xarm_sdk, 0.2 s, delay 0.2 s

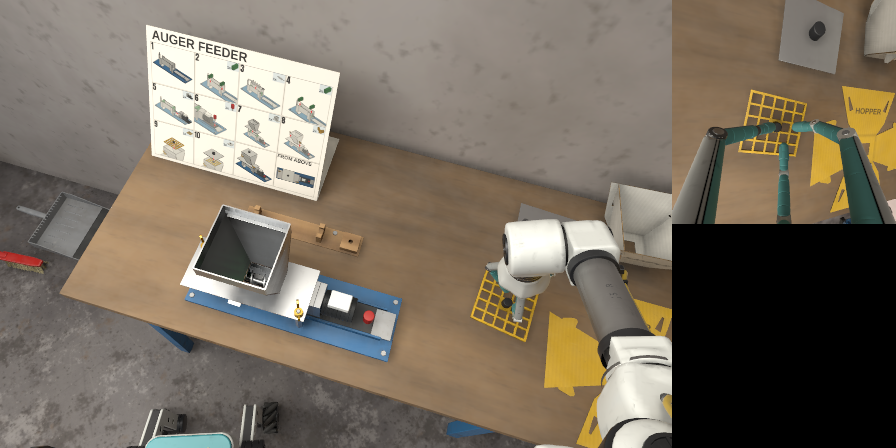R 347 -742 67, 6 -32 -95, -70 -69 19, 30, tips 0 -21 200, 19 10 200, -18 10 200. Base. Camera 72 -327 933, 46 -6 -89, -5 -100 4
arm.set_servo_cartesian([346.8, -742.4, 67.0, 168.6, -15.2, -42.7])
arm.set_gripper_position(144)
arm.move_thumb(0.0, -21.4, 199.9)
arm.move_index(18.7, 10.3, 199.6)
arm.move_middle(-18.3, 10.4, 199.6)
base.move(0.0, 0.0, 0.0)

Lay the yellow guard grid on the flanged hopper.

arm.set_servo_cartesian([347.5, -741.6, 28.5, 168.6, -15.2, -42.7])
arm.set_gripper_position(145)
arm.move_thumb(0.0, -20.6, 199.9)
arm.move_index(18.0, 10.3, 199.5)
arm.move_middle(-18.3, 10.5, 199.5)
base.move(0.0, 0.1, 0.0)
